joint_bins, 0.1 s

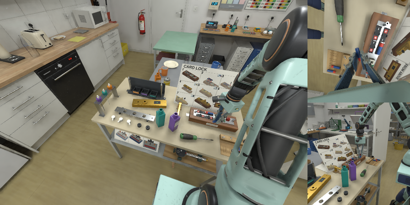R joints 2 30 -11 107 8 45 44, 490 -89 105, -2 0 -100, 87 48 -2, 12. Torso joints 406. Base. Camera -4 159 682, 65 20 -73, 30 -95 0

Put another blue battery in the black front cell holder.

119 136 121 116 134 134 161 0 128 128 128 128
